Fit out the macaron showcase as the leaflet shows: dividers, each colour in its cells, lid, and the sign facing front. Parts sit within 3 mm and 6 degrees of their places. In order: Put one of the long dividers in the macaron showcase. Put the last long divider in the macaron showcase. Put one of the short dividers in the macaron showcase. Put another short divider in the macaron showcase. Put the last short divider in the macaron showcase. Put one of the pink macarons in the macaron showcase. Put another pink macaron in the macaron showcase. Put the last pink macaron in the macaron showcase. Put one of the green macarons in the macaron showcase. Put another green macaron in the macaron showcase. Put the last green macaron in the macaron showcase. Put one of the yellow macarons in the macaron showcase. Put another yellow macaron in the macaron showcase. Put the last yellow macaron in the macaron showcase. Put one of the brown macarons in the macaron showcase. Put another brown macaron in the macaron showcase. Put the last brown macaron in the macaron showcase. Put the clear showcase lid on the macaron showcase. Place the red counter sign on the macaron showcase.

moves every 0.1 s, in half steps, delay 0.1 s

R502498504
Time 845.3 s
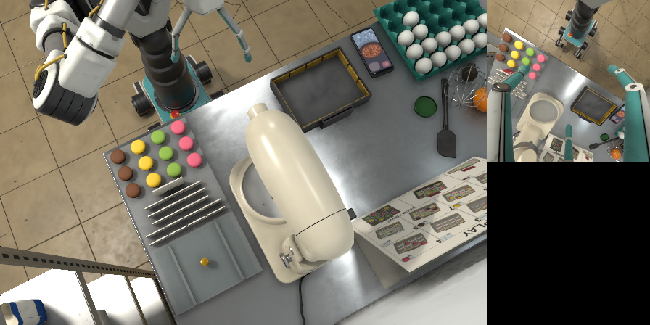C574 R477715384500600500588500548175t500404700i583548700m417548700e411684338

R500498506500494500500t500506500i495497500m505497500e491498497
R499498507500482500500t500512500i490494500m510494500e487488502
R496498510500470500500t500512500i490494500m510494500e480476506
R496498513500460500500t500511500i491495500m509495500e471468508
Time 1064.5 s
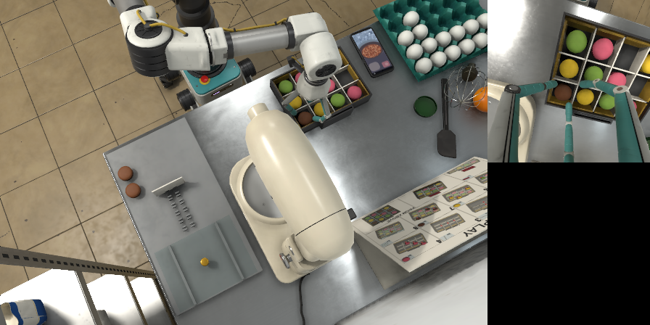C574 R538783369500600500598500521055t500466699i529517699m471517699e447701373

hold
Ri501500500m496502501
Rm496502501
hold
Rm495502501
R501498501
R501492501
R501484501501500499500
R506472500501500493500m495502501
R510468498504500484500
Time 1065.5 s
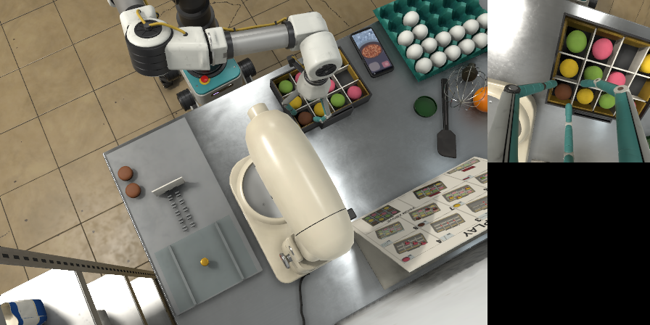C574 R538782369500600500598500521058t500465699i530517700m468518700e446701373

R522474493505500474500m502499500
R535486486506500467500m504498499
R542494481507500466500
R543498483507500466500e471528481
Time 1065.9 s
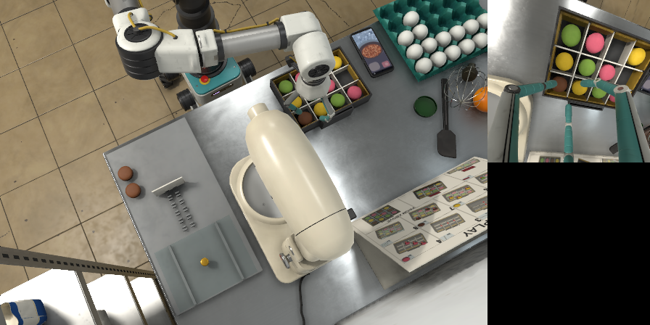C574 R542778367513599502597487521058t500465699i530517700m468518700e441702370

R535504486505500474500
R527506492504500484500
R515510498
R507508501501500496500
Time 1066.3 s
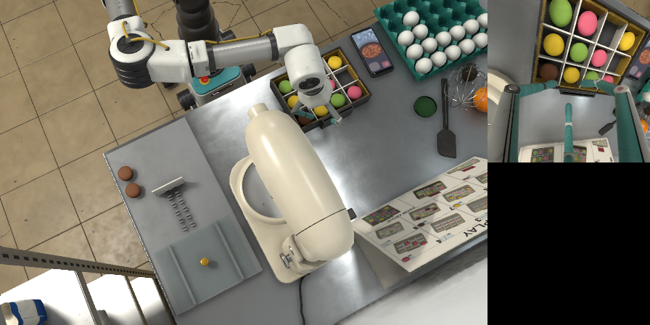C574 R550778364529596506593471520057t500465699i530517700m469517699e437706368

R503504503
hold
hold
hold
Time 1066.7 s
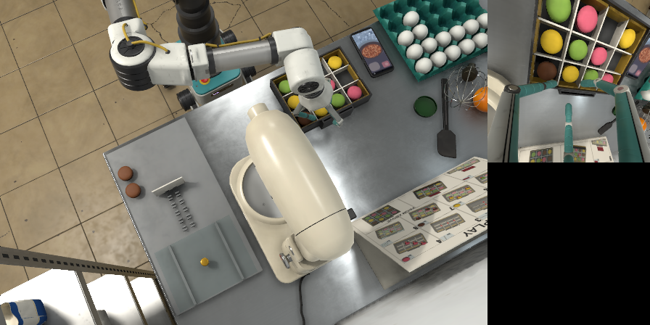C574 R551779364530595507593469520057t500465699i530517700m469517699e437707368

hold
R499504504
R499510504
R499514504
R500512503
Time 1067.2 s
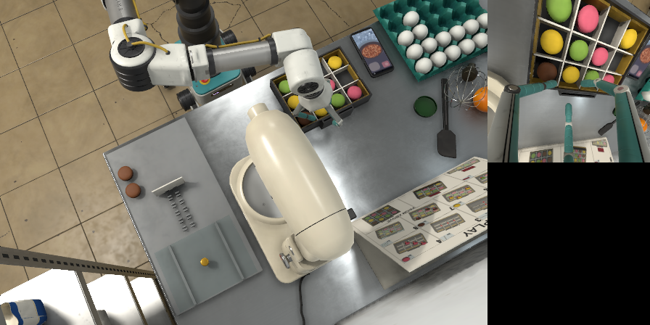C574 R551781364530595507593469520057t500465699i530517700m469517699e437708367

R500508503
R500504503
hold
R497498503
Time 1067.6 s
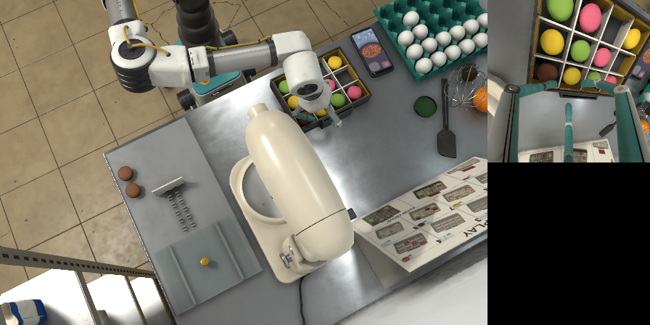C574 R551782364530595507593469520057t500465699i530517700m469517699e437709367

R496498504
R495498506
hold
R499498504
